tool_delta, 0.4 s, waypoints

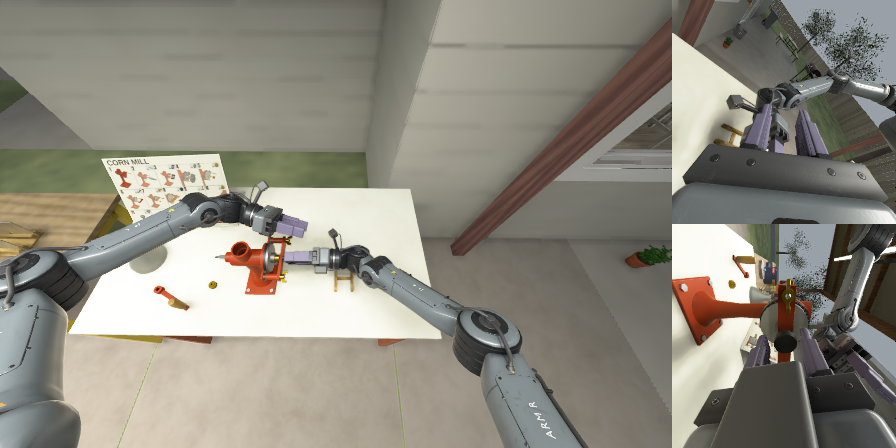R -141 642 275, -100 0 1, 0 -98 -22, 44. L -97 544 323, 96 15 -23, -9 -59 -80, 35. Base. Camera 830, 0 85 53, 100 0 0

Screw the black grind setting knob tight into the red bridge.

R500500500499500405500 L500500500 B500500500
